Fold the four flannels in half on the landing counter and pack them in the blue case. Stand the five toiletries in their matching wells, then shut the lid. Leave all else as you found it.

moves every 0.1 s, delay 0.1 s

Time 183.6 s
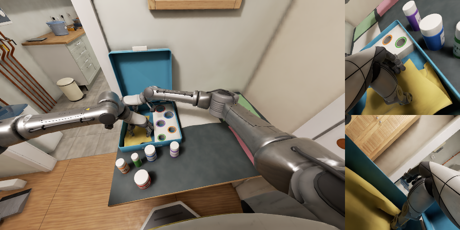C547 R426624373447584510417450475104t509491633i525612635m507613635r488613631e551580340 L455629336487599498402486483059t512487634i525411635m507411635r488411632e365567286 E488546

R500502498t500502500
Rt500503500
hold
Li500501501
Rt500501500
hold
hold
hold
Li500500499
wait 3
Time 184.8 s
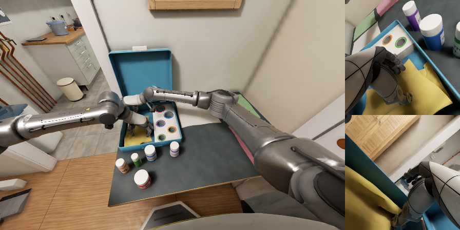C547 R426624373447584510417450475102t510495633i525612635m507613635r488613631e551580340 L455629336486599498402486483059t512487634i525412635m507412635r488411632e365567286 E488546

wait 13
R501500498
R504501498 L500500498
R507501498 L500500497
R510501498 L501500496
R512501498 L502500495i500500501
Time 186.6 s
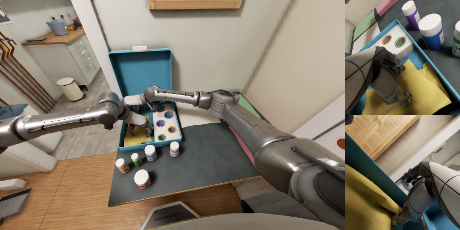C547 R427624373447584510417450475100t510496633i525612635m507613635r488613631e552581340 L455629336486599498402486483059t512487634i525412635m507412635r488411632e365567285 E488546

R513501498 L501500494
R513502498 L501500494
R513502499 L501501494
R513501499 L500501494
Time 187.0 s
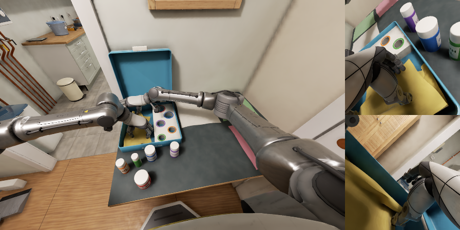C547 R432625373446584510417450475098t510498634i525612635m507613635r488613631e557581339 L455629334487599498402486483059t512487634i524412636m507412635r488411632e364567285 E488546

R513501499 L500501494i501499500
R513502498 L501501494
R513502498 L501501494
R514502498 L500501494
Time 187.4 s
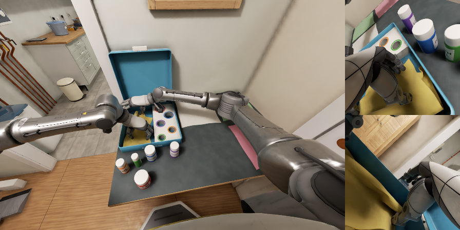C547 R437625373446584510417450475098t510498634i525612635m507613635r488613631e562582339 L455629332487599498402487483059t512487634i525412636m507412635r488411632e364567284 E488546

R514502498 L500501494i500498500
R513502498 L501502494
R513502499 L501501495
R512502499 L501501495
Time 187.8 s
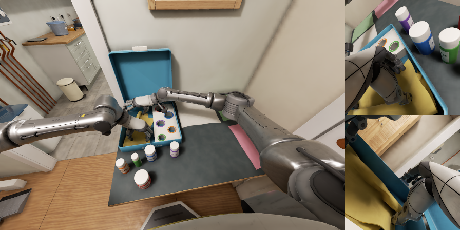C547 R442625373446584510417450475097t510499634i525612635m507613635r488613631e567582338 L455629330487599498402487483059t512487634i524412635m507412635r488411632e363568283 E488546

R510502499 L501501495i501499500
R508502499
L500501498
hold
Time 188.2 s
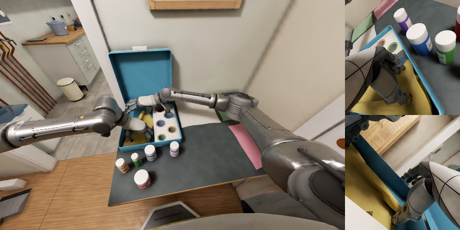C547 R446625373446584510417450475097t510499634i525612635m507613635r488613631e570583337 L455629328487599498402487483059t512487634i525411635m507412635r488411632e362568282 E488546

hold
R501502498 Lm500499500
hold
Rt499496501i500499501 Lr500501500
R501500498t501505501i500494501m500496500r500496500 L500499499t501496500i500504500m500504500r500504500
R501497498t501507500i500490501m500493500r500493500 L500496499499501501500t501493500i500507500m500508500r500505500
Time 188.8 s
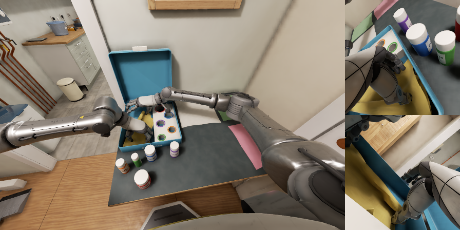C547 R446625373446584510417450475096t510500635i525612635m507612635r488613632e571583337 L455629328487599498402487483059t512487634i525411635m507411635r488411632e362568282 E488546

R500491498t501505499i500491500m500490500r500491500 L500491499t501495500i500505500m500506500r500505500
R500485498t501504499m500490500r500490500 L500485499t501496500i500505500m500505500r500506500
R501483497499500498500t501506499i500495499m500490500r500490500 L499483499t501496500i500505500m500504500
R501483496498500495500t501508500i500493500m500490500r500489500 L499482499500500499500i500504500
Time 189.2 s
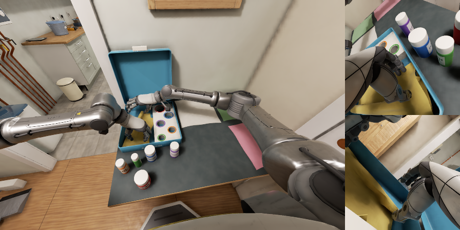C547 R446621372447584509417450476077t511507634i525600636m506600635r489601631e571581338 L454625327486599497402486484045t513480634i525419635m507419635r488419632e362565282 E488546

R501484497498500492500t502510500i500491500m500489500r500489500e494471509 L499482499500500498500t500492499i500504500
R501485498498501490500t502509500i500490500m500489500r500489500e492468509 L498484499500500498500t500499500i500501500
R501485497498501489500t501509500i500490500m500489500r500490500e492470507 L498484500501500497500i500499500
R502485497498501489500t500502500i500490500m500495500r500495500e490472506 L499484500501500497500i500499500
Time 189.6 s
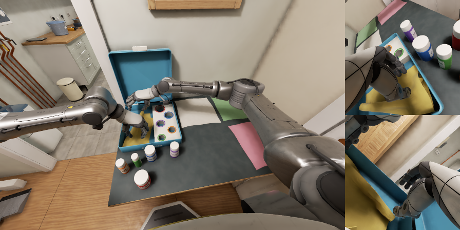C547 R447614371458590507411460478052t513519634i525588636m506586636r489586632e570569341 L454618328489599498402489484037t514475634i525422635m507422635r488420632e361561281 E488546

R503486497498501489500t500502500i500495500m500495500r500495500 L499485499500500498500
R504487497498501489500t500498500m500499500r500496500 L498486500500500498500
R505489497498501489500t500505499i500496499m500497499 L498487501500500497500
R505489497498501490500t500501500i500497500m500498500 L499487501501500497500
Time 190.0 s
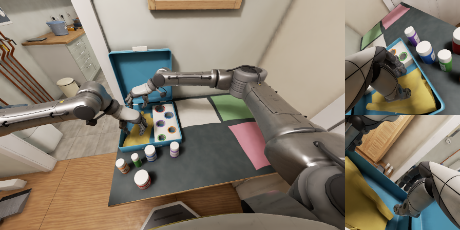C547 R449609370474596504405475480044t514520634i525581636m506581635r489580632e567557343 L453612328493600498402493484039t514477634i525422635m507422635r488420632e359557279 E488546

R506491497498501490500t500503500i500497500 L499489500501500498500
R506492497498501489500t501510498i499494499m500497499 L498490501500500498500
R506494498498501489500t500501500i500501500m500499500 L499491501500500497500
R506496498498501491500t499497500i500502500m500501500 L499493501
